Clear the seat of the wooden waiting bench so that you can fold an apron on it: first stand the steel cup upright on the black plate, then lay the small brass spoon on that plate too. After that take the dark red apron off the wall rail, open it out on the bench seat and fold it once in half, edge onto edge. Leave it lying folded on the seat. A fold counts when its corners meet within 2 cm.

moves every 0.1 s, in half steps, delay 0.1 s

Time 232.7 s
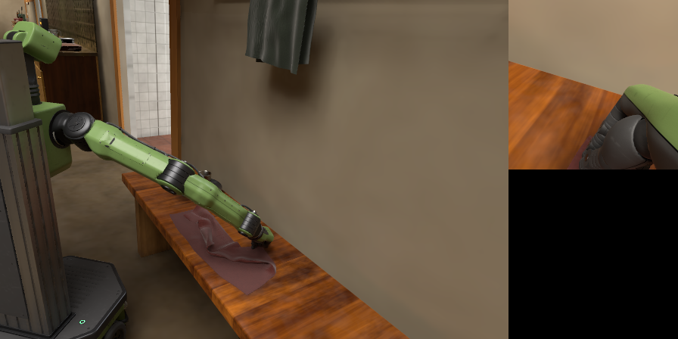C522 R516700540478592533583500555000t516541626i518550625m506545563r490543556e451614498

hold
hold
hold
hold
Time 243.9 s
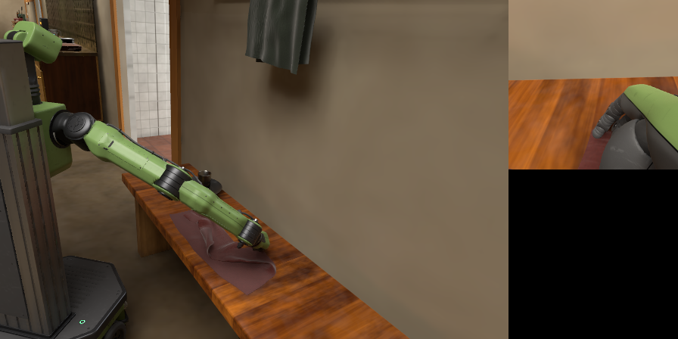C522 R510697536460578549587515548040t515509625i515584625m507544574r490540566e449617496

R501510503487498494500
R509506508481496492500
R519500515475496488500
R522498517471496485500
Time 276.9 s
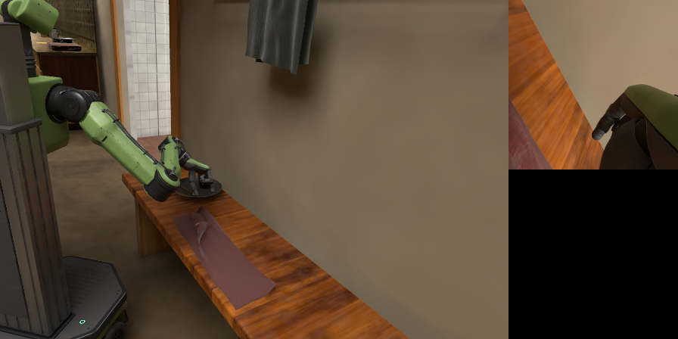C522 R462660575531583454583499555037t514511625i515582626m507544574r490540566e436625510

R500470500e497462498
R500484500e497478498
hold
R500500500
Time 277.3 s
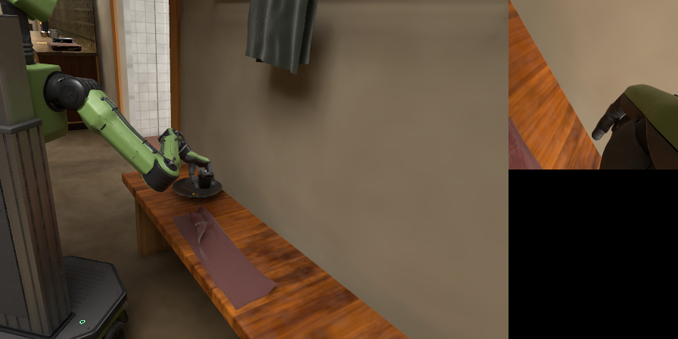C522 R462654575531583454583500555037t514511625i515582626m507544574r490540566e436617510

hold
hold
R497506493508502498500t500504500i500496500
R497516486517506497500t501508499i501494499m500500499r500500499
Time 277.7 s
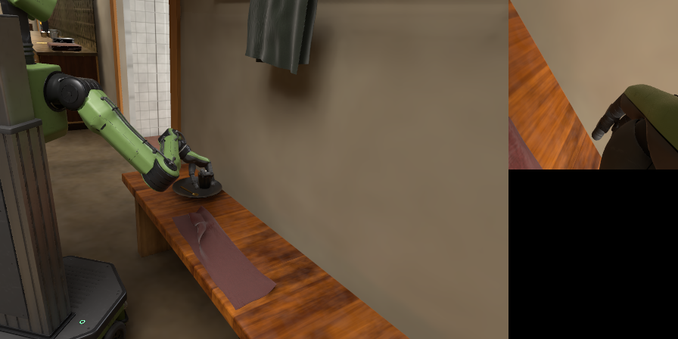C522 R462655574531584456584498555035t515512625i515581626m507544574r490540566e436617509

R499524477527510496500t500503500i500498500m500499500r500499500
R497530472533512498500i499500500
R497534469534512499500t500498500i500501500r500500501
R497536469537514503500
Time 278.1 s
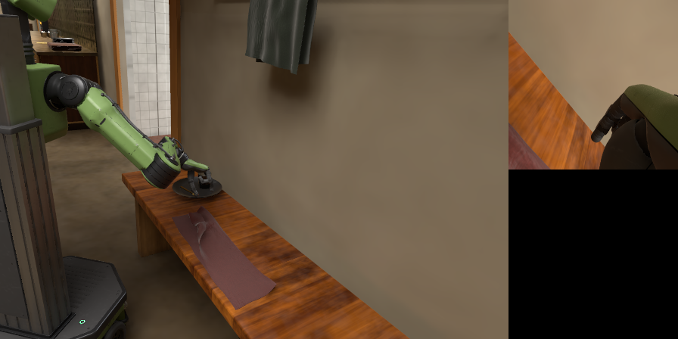C522 R462661569530591473588485546030t515515625i515578626m507543574r490540566e440608498

R497536469536514507500
R500534468533514508500
R500532468531514511500
R500534468530516516500
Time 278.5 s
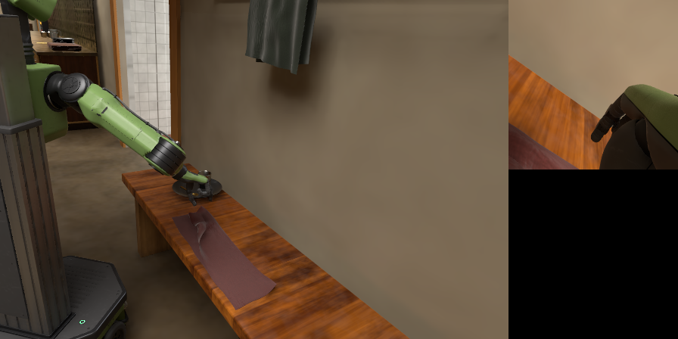C522 R462668564523597492592481534031t515515624i515578625m507543574r490540567e444597494

R500536468528518519500
R501536467527518521500
R502536468525518524500
R501534470521518526500
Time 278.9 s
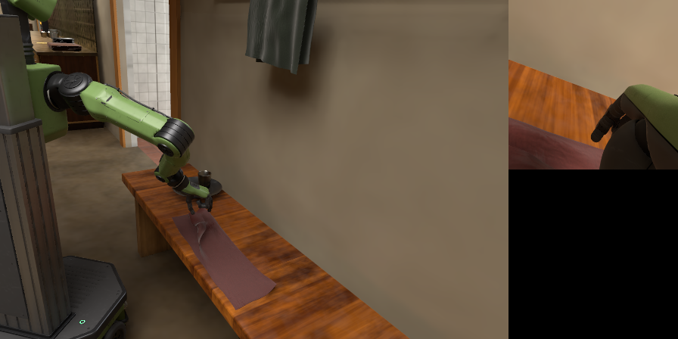C522 R462676557506599512598492517031t515515624i515578625m507543574r490540567e451580497

R501528474514516522500
R501520481509512516500
R500510490504506508500
hold
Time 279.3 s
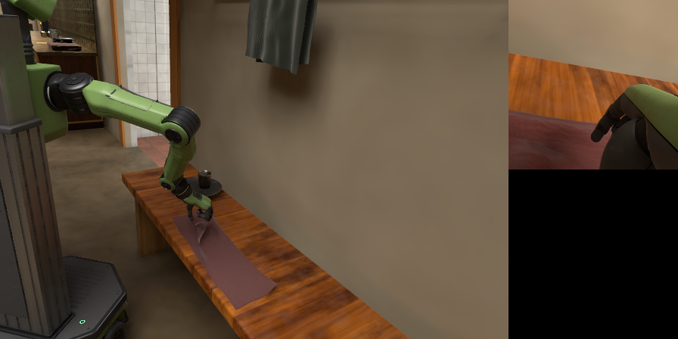C522 R461681554495598520600503508031t515515624i515578625m507543574r490540567e453575501

hold
hold
R504512498501498503500
R507526497503494507500
R506532499504494508500
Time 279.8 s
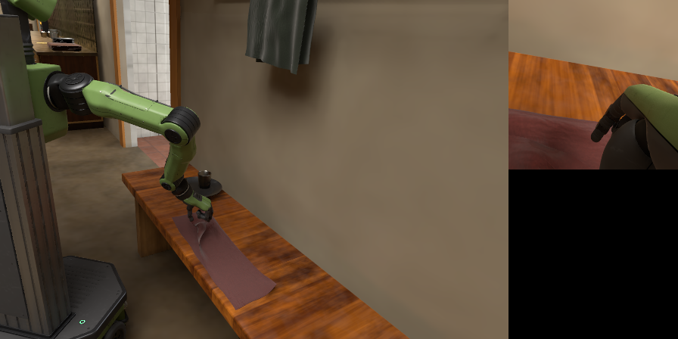C522 R462682553495598520600504509031t515515624i515578625m507543574r490540567e453576499

R502536501506494506500
R502538501507496507500
R502538501509498508500
R502538501512498508500
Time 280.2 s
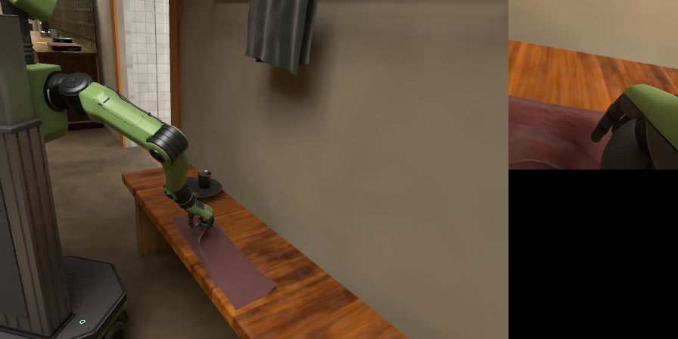C522 R462690553488596524599509513031t515515624i515578625m507543574r490540567e445587488

R499536502512500508500t500501500i500499500
R494522513511500505500t500506500i500495500m500500499r500500499
R488508528509500504500t500503500i499497500m499500500
R486502534509500501500t500507499i500493499m500500499
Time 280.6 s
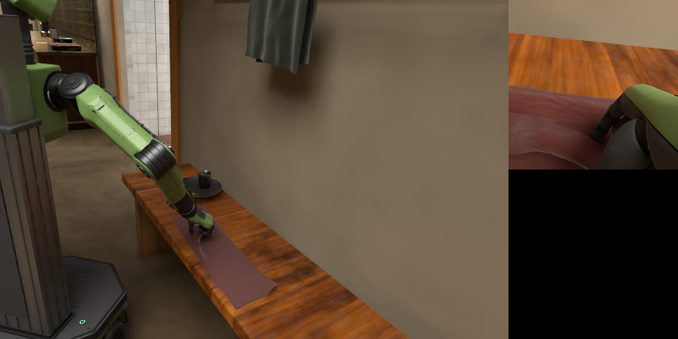C522 R461697554482593531598513515028t515517624i515577625m507543574r490540566e438597484

R484500535507500500500t500501500i500499500m500501500
R485496533506498499500t500504500i500496500
R486494534504496498500t500498500i500501500m500500501
R487492537503494495500t500504499i500495499m499500500
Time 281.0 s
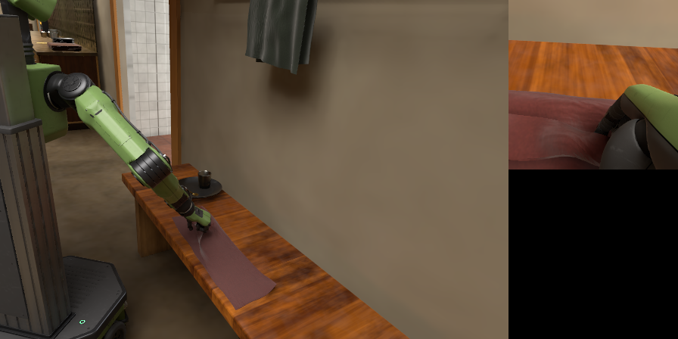C522 R458697562482591536598513516022t515521624i515573625m506544574r490540566e435603484

R487492537502490494500t500499500i500501500
R488494535500488493500t500506499i500494499m500500499
R486496534502488494500t500501501i500499501m500500501
R485496536502488494500t500504500i500496500m501500500
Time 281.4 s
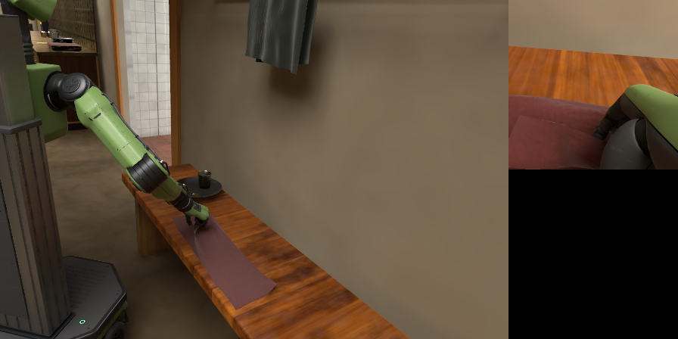C522 R455695570483592536597509523019t515523624i515570625m506544574r490540566e432608485

R484496535502488494500t501512498i501489498m500500497r500500497
R482498534502490494500t500502500i500497500m500500501r500500501
R482498534501492496500t501507499i501493499m500500499r500500499
R481498531501494496500t499495501i499505501m500500502r500500502
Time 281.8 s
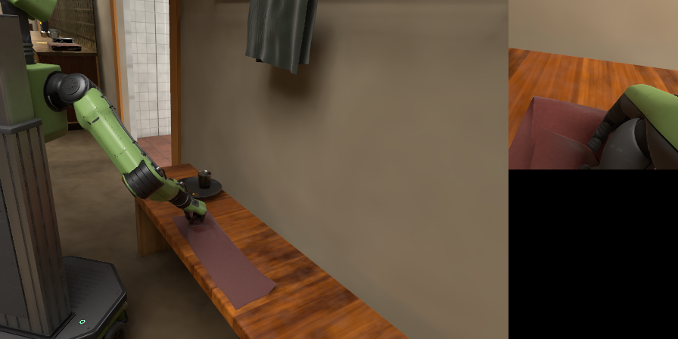C522 R451695578484592536595504532008t516530623i516563625m506543573r490540565e428616488

R482500526499496497500
R489500517i499505501
hold
hold
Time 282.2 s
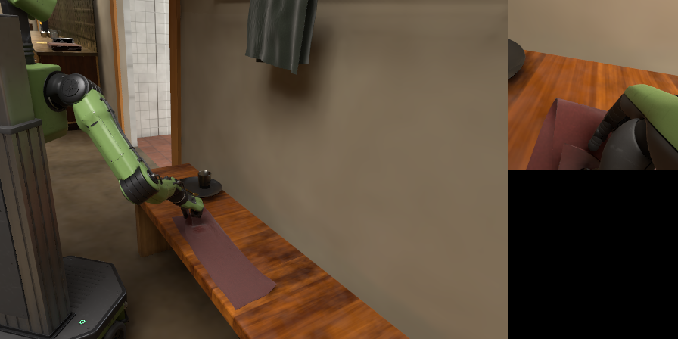C522 R448694583485592535594502534013t515527624i515567625m506543574r490540566e425619490

hold
hold
R494494506493494493500
R488488511486488488500t501505499i501494499m500500499r500500499
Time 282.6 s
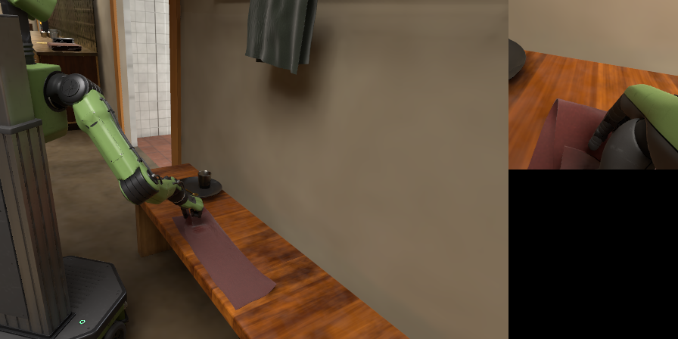C522 R448694583485593534594502535014t515527624i515567625m506543574r490540566e425619490

R486486510490492490500t500503500i500497500m500501500r500500499
R489486509493498496500t500504499i500496499m500500499
R490486508497500498500t501512497i501489496m500500498r500500498
R491488506497500498500t500502501i500497501m500500501r500500501
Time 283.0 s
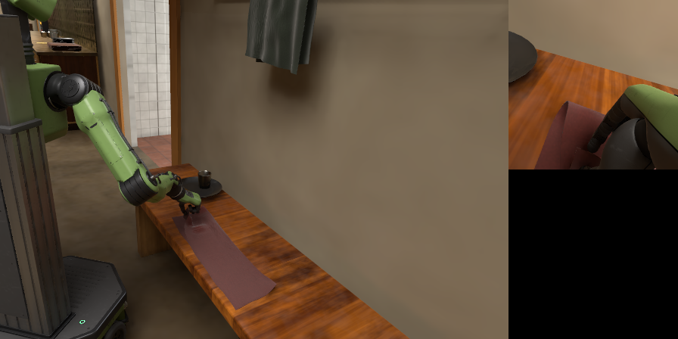C522 R446692585489596527592499539007t515531623i516562625m506544573r490540565e424621491

R493492503
R494496501t499498502i499502502
R496498499t500503500i501495500
R496498499498500499500t500505500i501494500
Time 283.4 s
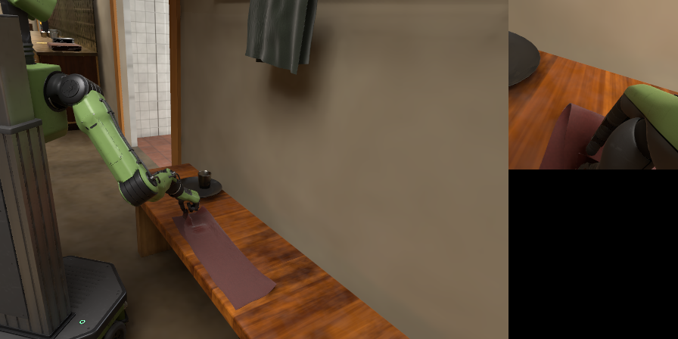C522 R444690585490596526592499539003t515533624i516559626m506544574r490540566e424622492

Rt500505500i501494500
Rt500504500i501494499
Rt500505500i501494499
Rt500505500
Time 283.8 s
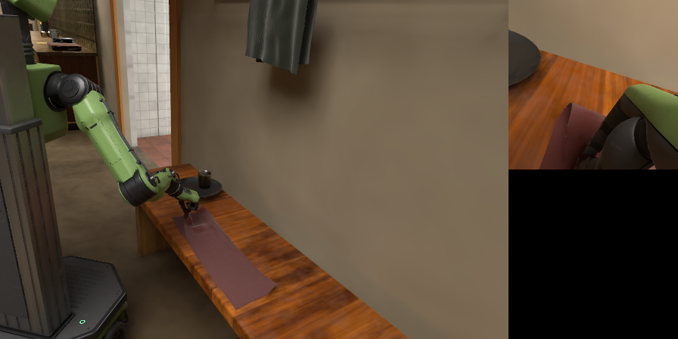C522 R444690585490596525592499539000t515538625i517553626m506544575r490540566e423622492

Rt500507499i501494498
Rt500508499
Rt501513496i502487496m500500499r500500499
Rt502522490i504476490m500500497r500500497
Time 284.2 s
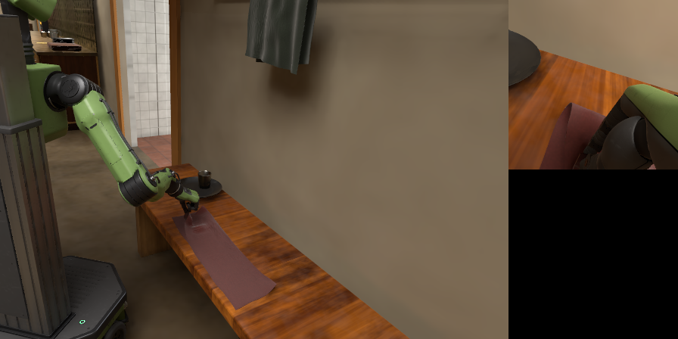C522 R444690585490596525592499539000t515540626i517555626m506544575r490540566e423622492

Rt503530485i505467484
Rm500500497r500500497
Rm500500497r500500497
Ri506470484m500500497r500500497
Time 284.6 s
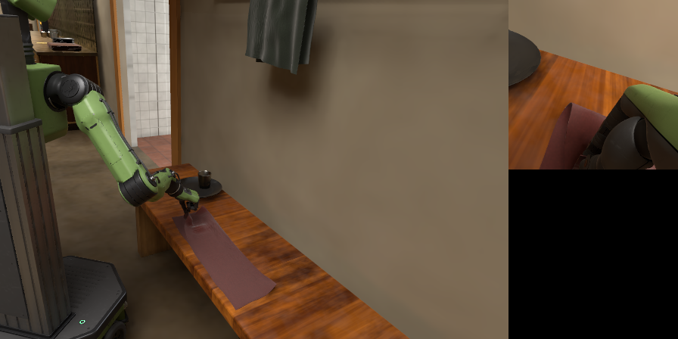C522 R444690585490596525592499539000t515538625i517551626m506544571r490540563e423622492

R496500502t503533485m500500497r500500497
R484496506500496500500m500500497r500501497
R474494509500492500500m500500497
R471498511497490498500m500500497r500501498
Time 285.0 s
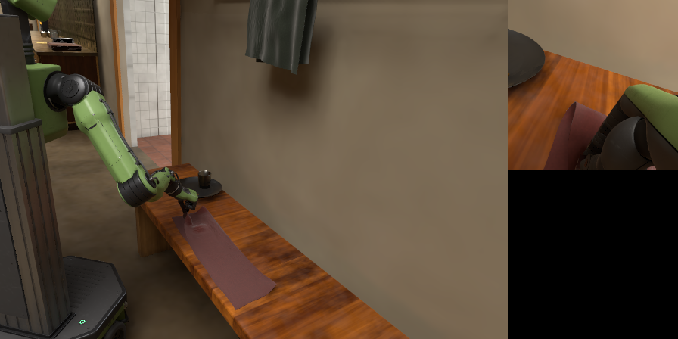C522 R441689586489596525591499542000t515539625i516552626m506544566r490541558e422623492

R468502515497488498500m500500497r500501498
R467508514497486498500
R471514511498484499500m500501498r500501499
R474520509503484499500r500501499
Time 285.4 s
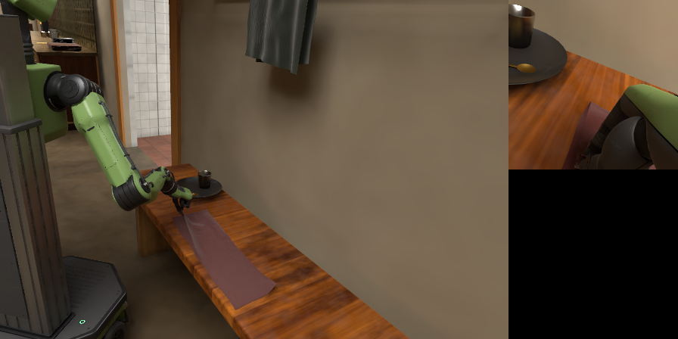C522 R435691589488597521586499551000t515539625i516552626m506544563r490542556e416628493

R478520507504488501500
R483518503502492501500
R489518502502494501500
R492518502503494502500
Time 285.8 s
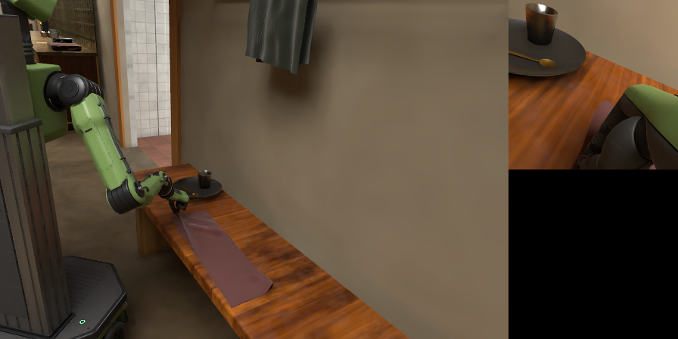C522 R431695590486597522582499557000t515539625i516552626m506545563r490543556e413630493

R493514503
R496508499502498501500
hold
R500500500
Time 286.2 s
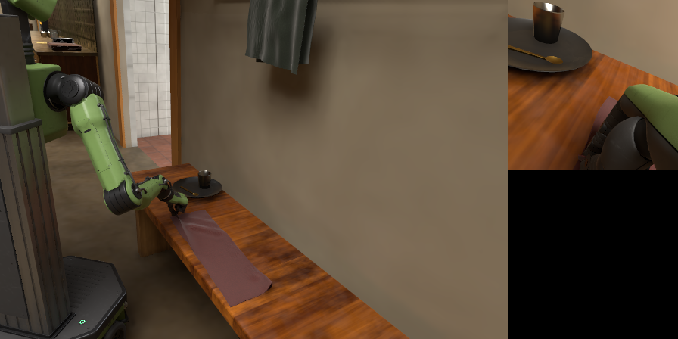C522 R430697590485596523581498559000t515539625i516552626m506545563r490543556e411631493

hold
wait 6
Rt504531485i506470484
Rt502523490i504479490m500499503r500499502
Rt501505496i501497497m500499506r500499505
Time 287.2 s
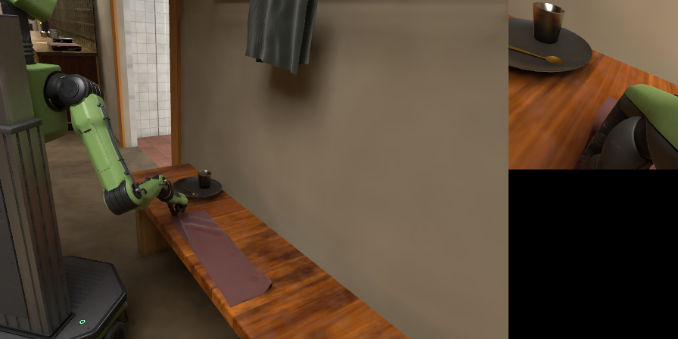C522 R430697590485596523581498559000t515539625i516552626m506545563r490543556e411631493

Rt500493499i498511500m500498508r500497507
Rt500491500i498511500m500499508r500498507
Rt500490501i498511500m500500505r500499505
Rt500496500i500504500r500500503
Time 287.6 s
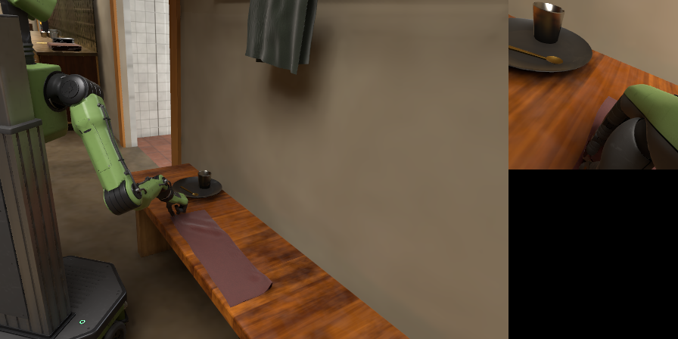C522 R430697590485596523581498559005t515532624i515562626m507543572r490540564e411631493

Rt500499500m500500501
R498500499t500497500i500503500
R495494497498498499500t500494500i500505500
R489486495t500495500
R489480495498498499500
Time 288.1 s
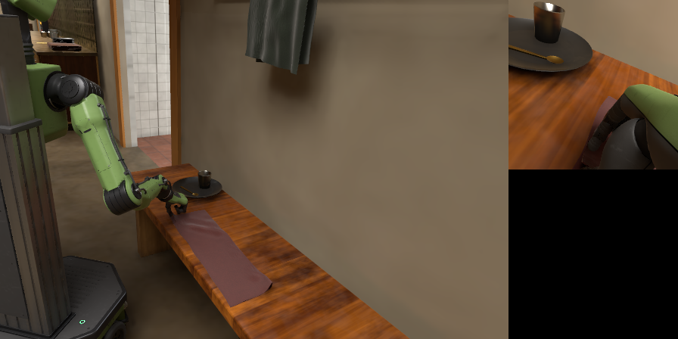C522 R429697590485596523580498559013t515527624i515566625m507543574r490540566e411631493

R491476496
R488462499
R486446507498502499500
R483434518498504496500
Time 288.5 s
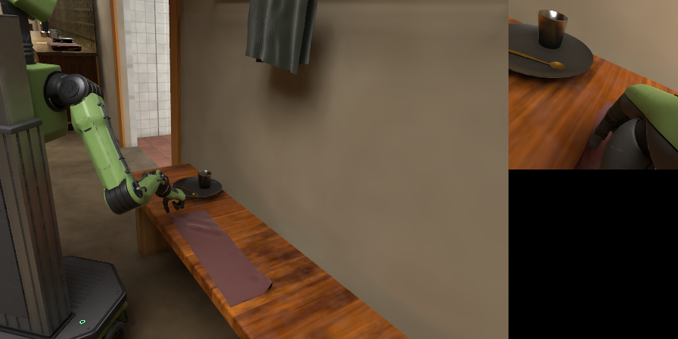C522 R427691589486596522580498560016t515525624i516569625m507543574r490540566e413629491

R480430525498504496500
R477430530495506497500
R476434532492506497500
R481448528491504499500
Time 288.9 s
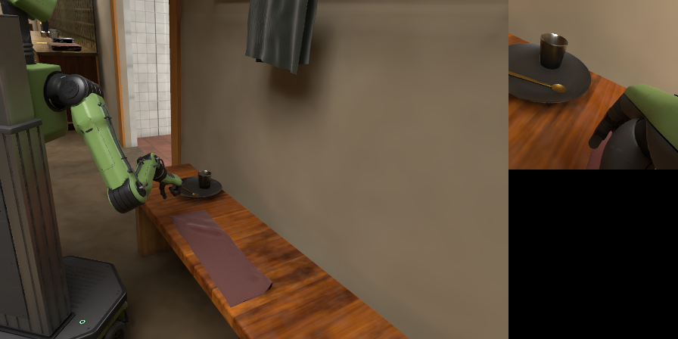C522 R423674595489597520582498557017t515525624i516569625m507543574r490540566e412633498

R485464522493504500500
R492482512
hold
hold
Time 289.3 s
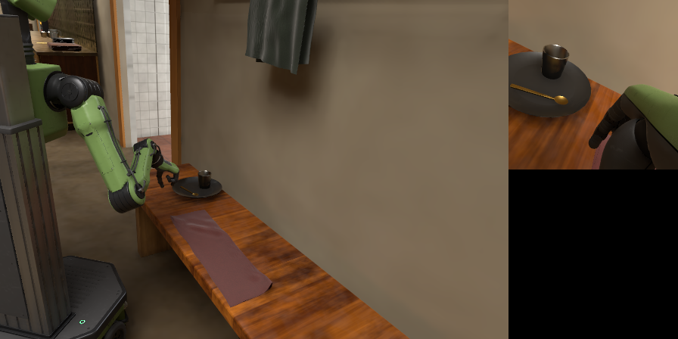C522 R420667599490598516584500555017t515525624i516569625m507543574r490540566e410636504

hold
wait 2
R502502501
hold
hold
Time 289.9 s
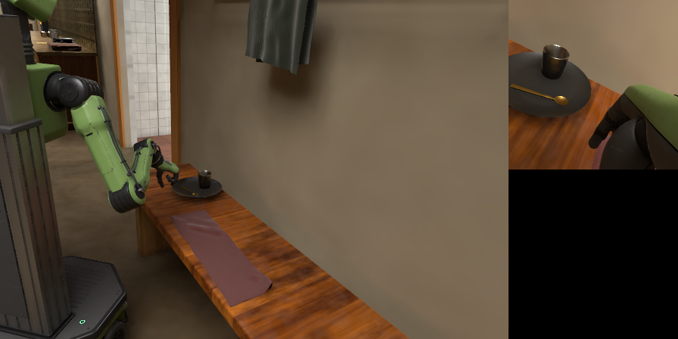C522 R420667599490598516584500555017t515525624i516569625m507543574r490540566e410636504

hold
hold
hold
hold
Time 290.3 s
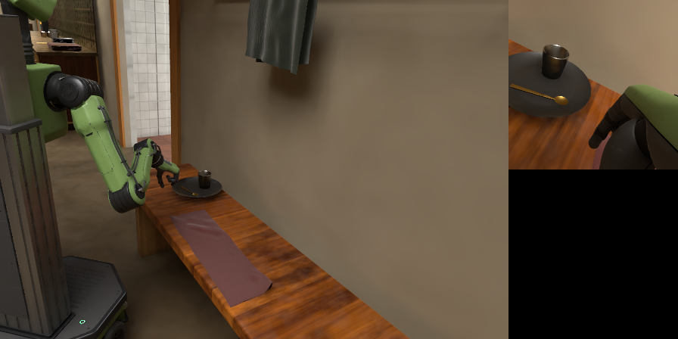C522 R420668599490598516584500555017t515525624i516569625m507543574r490540566e410636504

hold
hold
hold
hold
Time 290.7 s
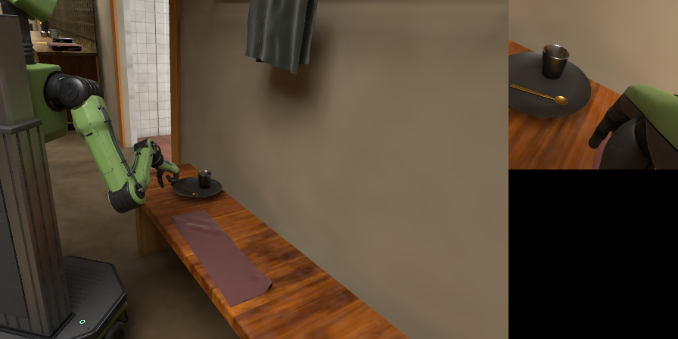C522 R420668599490598516584499555017t515525624i516569625m507543574r490540566e410636504

hold
hold
hold
hold
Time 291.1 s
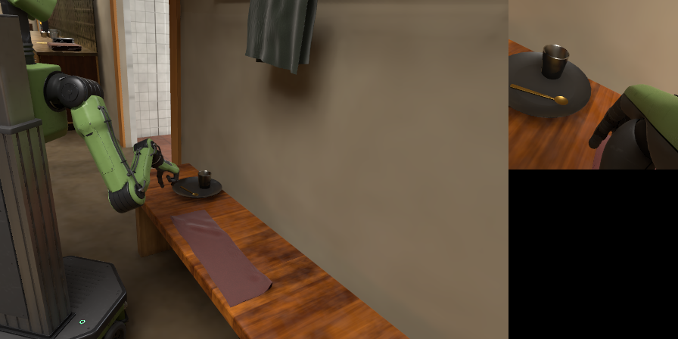C522 R420668599490598516584499555017t515525624i516569625m507543574r490540566e410636504

hold
hold
hold
hold
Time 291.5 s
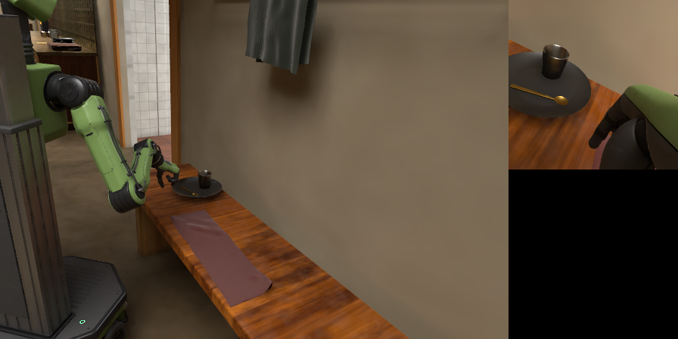C522 R420668599490598516584499555017t515525624i516569625m507543574r490540566e410636504

done
